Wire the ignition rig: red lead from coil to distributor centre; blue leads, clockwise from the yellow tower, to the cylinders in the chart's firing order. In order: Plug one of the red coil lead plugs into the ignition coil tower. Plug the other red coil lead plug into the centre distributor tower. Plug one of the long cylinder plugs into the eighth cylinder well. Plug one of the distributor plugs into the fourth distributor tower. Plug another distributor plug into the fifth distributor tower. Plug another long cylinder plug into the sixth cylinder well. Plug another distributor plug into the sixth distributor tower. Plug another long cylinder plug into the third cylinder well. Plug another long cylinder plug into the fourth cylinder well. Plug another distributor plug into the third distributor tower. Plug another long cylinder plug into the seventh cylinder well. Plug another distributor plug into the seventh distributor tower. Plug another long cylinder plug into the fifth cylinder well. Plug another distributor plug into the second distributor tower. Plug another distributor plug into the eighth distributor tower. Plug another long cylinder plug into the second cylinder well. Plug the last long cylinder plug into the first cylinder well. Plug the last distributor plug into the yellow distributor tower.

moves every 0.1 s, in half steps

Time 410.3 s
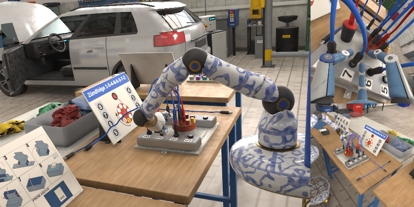C517 R493640623533545583593499463038t500468646i521512647m478512646e527555547

Rt500505500
Rt500505500
Rt500501500i497499500m502499500
R496500498t500504500i495498500m504498500
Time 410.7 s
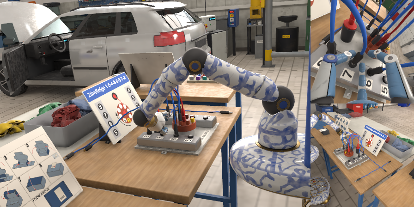C517 R493640623533545583593499463035t500473646i521512647m479512647e527555547

R492500498t500504500i495497500m504498500
R494500498i495497500m504498500
Rt500504500i495497500m504497500
Rt500504500i495497500m504497500
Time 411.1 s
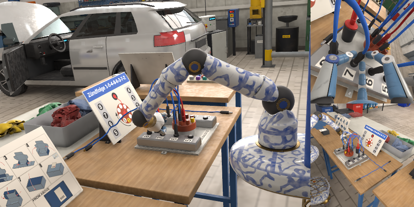C517 R492640622533545583593500463024t500477646i515509647m483510647e526556547

Rt500505500i495497500m505497500
Rt500499500i495497500m501500500
Rt500509496i489493493m511494494
Rt500519490i478487483m522487484
